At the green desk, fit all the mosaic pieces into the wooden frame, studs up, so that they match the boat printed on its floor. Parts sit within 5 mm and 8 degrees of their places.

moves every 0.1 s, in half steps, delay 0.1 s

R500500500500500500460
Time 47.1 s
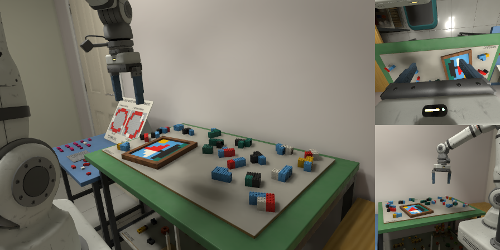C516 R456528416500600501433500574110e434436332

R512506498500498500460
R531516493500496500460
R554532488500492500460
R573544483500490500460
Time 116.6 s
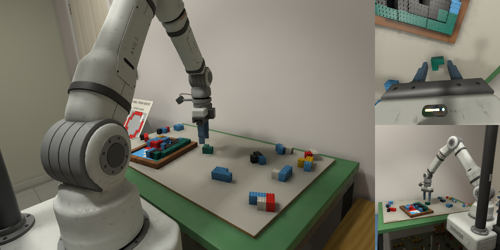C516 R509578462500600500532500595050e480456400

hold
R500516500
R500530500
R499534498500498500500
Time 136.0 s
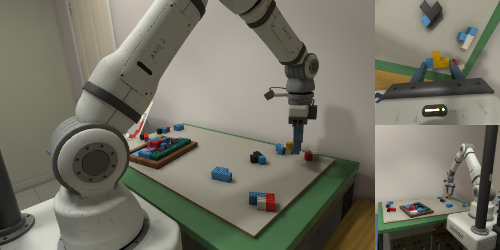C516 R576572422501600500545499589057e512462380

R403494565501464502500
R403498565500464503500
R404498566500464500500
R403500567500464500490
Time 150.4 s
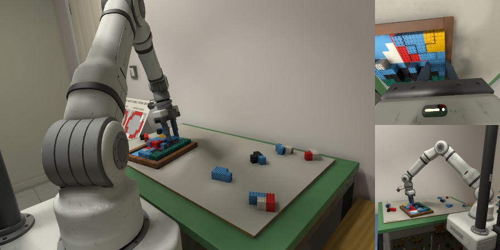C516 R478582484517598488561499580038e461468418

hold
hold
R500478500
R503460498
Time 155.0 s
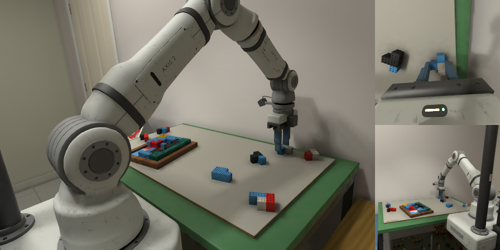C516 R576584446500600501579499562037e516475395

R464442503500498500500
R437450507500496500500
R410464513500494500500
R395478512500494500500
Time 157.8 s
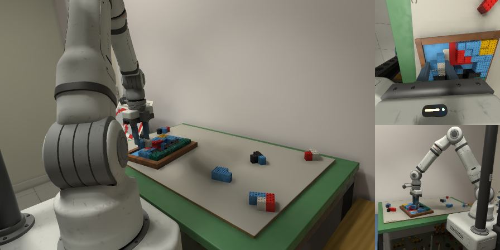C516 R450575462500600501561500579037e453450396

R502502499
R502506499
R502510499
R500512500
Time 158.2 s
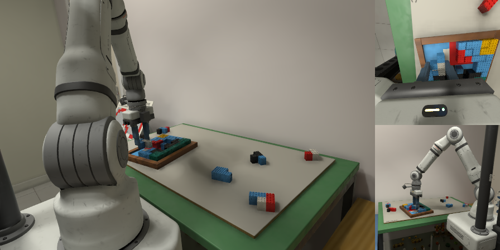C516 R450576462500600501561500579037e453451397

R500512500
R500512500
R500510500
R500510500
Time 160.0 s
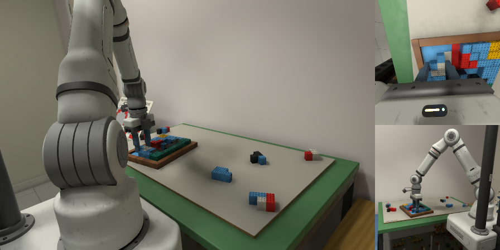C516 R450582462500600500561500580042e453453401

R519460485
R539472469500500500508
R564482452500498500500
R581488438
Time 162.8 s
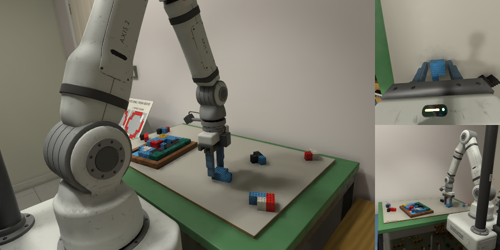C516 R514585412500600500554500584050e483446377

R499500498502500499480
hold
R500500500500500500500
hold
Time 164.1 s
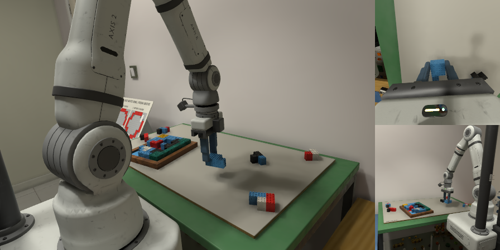C516 R511575415501600501554499584037e475442371

R409486562501504502500
R406496565
R404500566500504503500
R404500566
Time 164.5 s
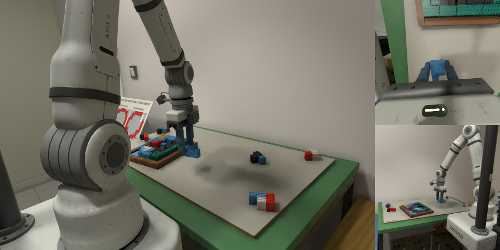C516 R493571427501600501556499583037e467441373

R404500566500504500500
R404502566
R403500567501504502500
R403502567
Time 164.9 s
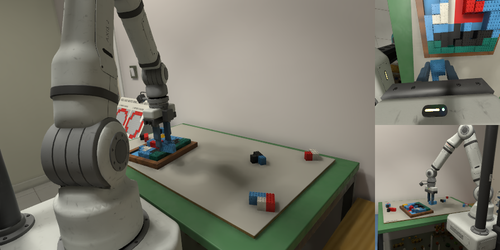C516 R473571441501600500558499582037e461443380

R403502567501504502500
R404504566
R409506562
R420510557501502502500
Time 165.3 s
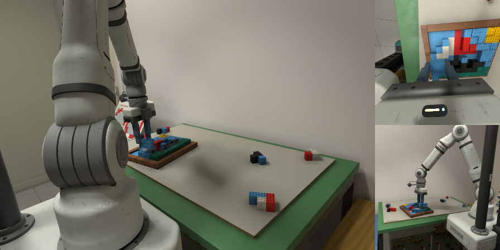C516 R451571456501600501560499580037e454446388

R437518543
R457522529501502502500
R478516515
hold
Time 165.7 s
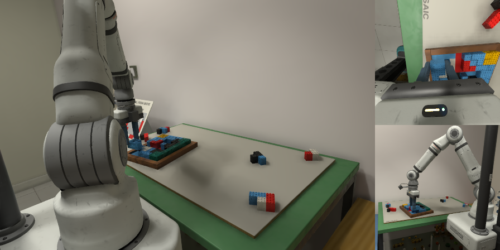C516 R439575464500600501561499579037e448451397

hold
hold
hold
R500502500499502498500
R502508499
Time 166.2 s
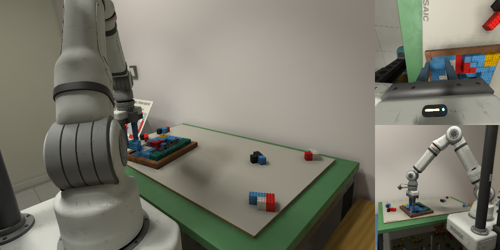C516 R439575464500600501561499579037e448451397

R500512500
R500512500
R500510500
R500512500
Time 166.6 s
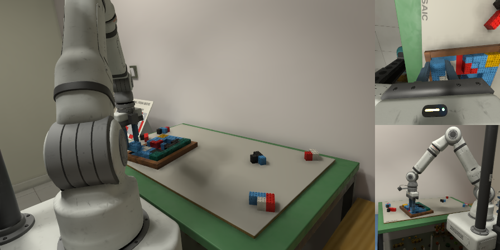C516 R439577464500600501561499579037e448452399

R503512500
R503512500
R500510500
R500510500
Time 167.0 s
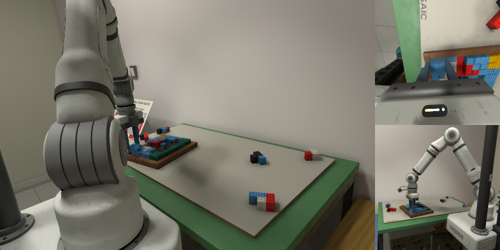C516 R440580464500600501561499579037e448453400

R500512500
R500512500500500500510
R498508501500500500505
hold
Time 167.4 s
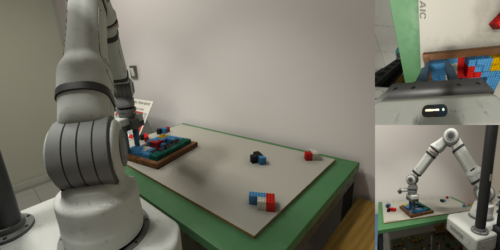C516 R440582464500600501561499579037e447454402

hold
hold
hold
R500480500
R500462503500498500500
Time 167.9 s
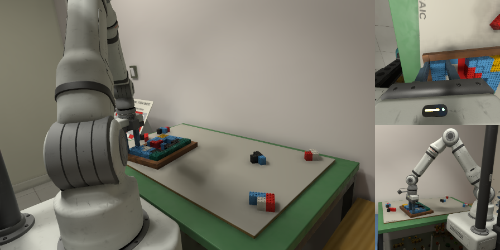C516 R439582464500600501561499579042e447455402

R503458523500488500500
R506470549500474500527
R508482583500458500500
R508488603500444500500
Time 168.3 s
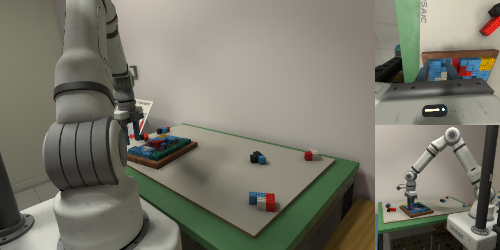C516 R440576467500600501557499582042e448453401

R510496615500438500500
R511502619500436500500
R510508615500440500500
R508512603501444502500
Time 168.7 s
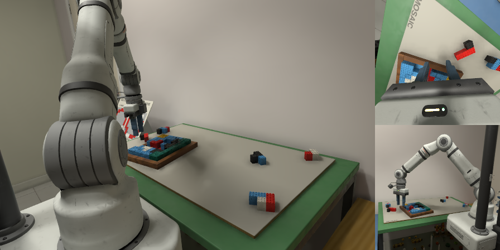C516 R442574488500600501521499598042e449464414

R507518579501458502500
R504520553501470502500
R503514526502486499500
hold
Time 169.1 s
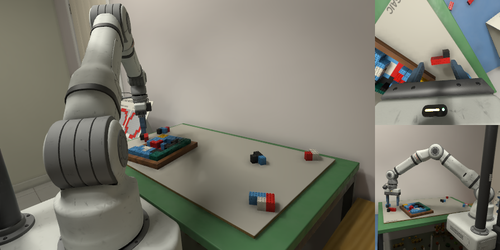C516 R444577508499600500484500599069e449477425

R500500500
hold
R500502500
R500514500500498500500
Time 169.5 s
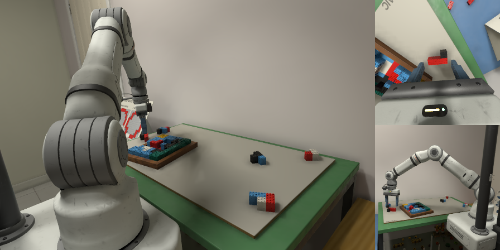C516 R444578509500600501482499598069e449478426

R500528500
R500534500
R500528500
R500516497
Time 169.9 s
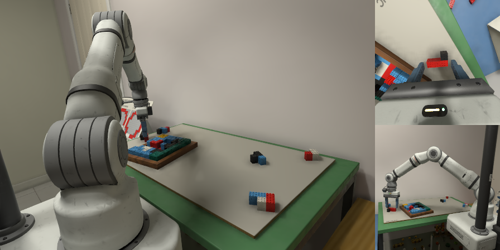C516 R444583510500600501482499598069e449480427

R500508500500500500480
R500502500
hold
hold
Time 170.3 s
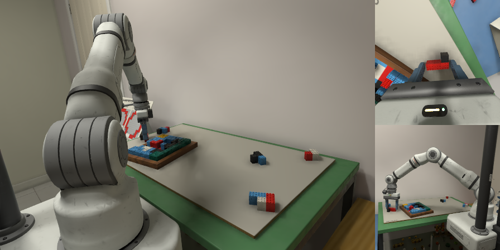C516 R444585509500600501482499598061e449481428

hold
hold
R500496500
R500476500500500500490
R502452499500498500500
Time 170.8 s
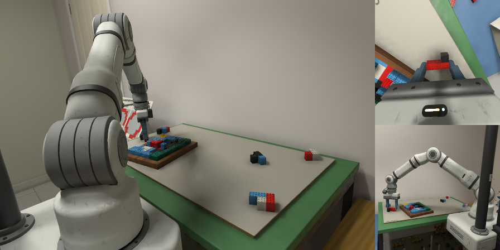C516 R444584509500600501482499598057e449481428

R505440491500486500500
R511446481500470500500
R516460472500450500500
R521472463498436501500
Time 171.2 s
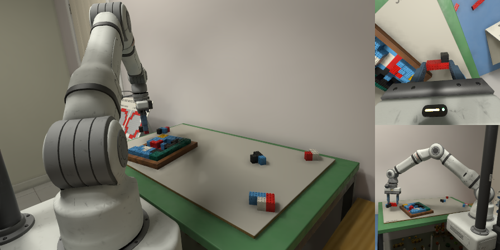C516 R445574507500600501468499595057e450475424

R523484458498430501500
R525494457500426500500
R525498457500424500500
R526500456499424498500
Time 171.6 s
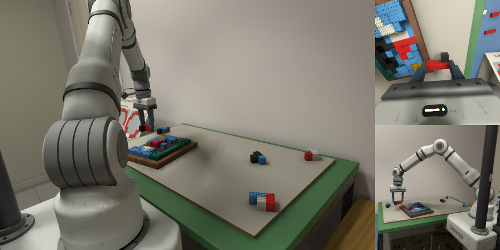C516 R450571499500600501426499567057e452468418

R525498457499426498500
R525500457500426500500
R525500457498426501500
R528498458500426500500
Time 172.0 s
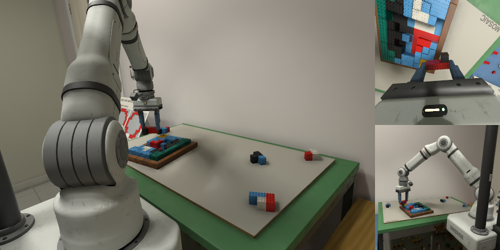C516 R455571490500600501402500521057e455462412

R526498459500424500500
R525498457500424500500
R525500457500424500500
R525502457500426500500
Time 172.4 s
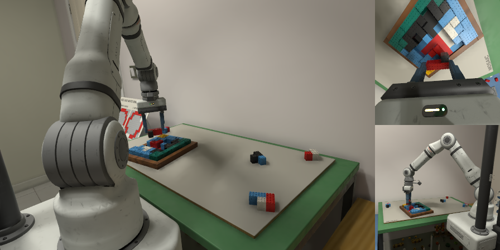C516 R460571481500600501405500468057e457458407

R522504460500430500500
R520510464500436500500
R517516473500450500500
R511520481499466498500
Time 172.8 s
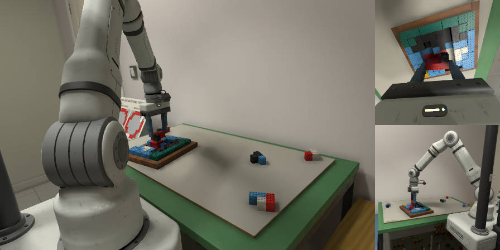C516 R465572473500600501431500428057e459454402

R505514491499484498500
R502506496500494500500
hold
R500498500
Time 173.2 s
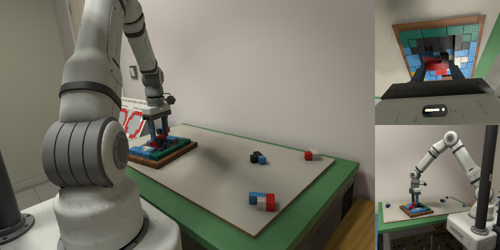C516 R466575472500600500439500421057e460454402

hold
hold
R500502500
R498506501
R498510501
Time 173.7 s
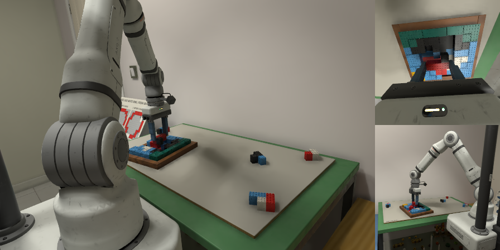C516 R466575472500600500439500421057e460454402

R498512501
R500512500
R500512500
R500510500
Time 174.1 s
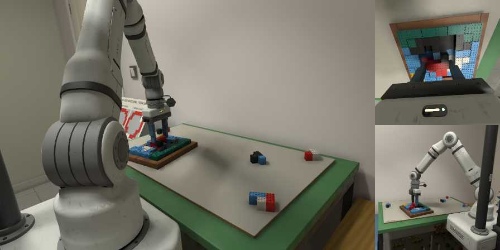C516 R466577472500600500439500421057e460455404

R500512500
R500512500
R500512500
R500510500
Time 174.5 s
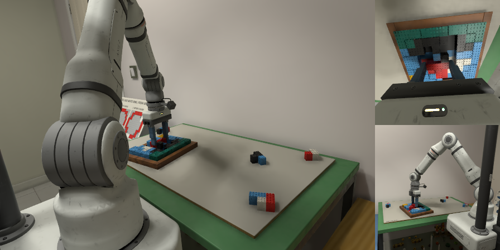C516 R466580472500600500439500421057e460457405

R500510500
R500510500500500500510
R500506500500500500505
hold
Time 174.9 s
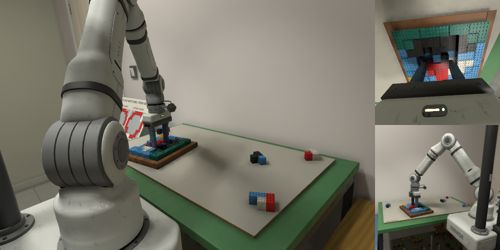C516 R466582472500600500439500421057e460458406

hold
hold
hold
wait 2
R499480498
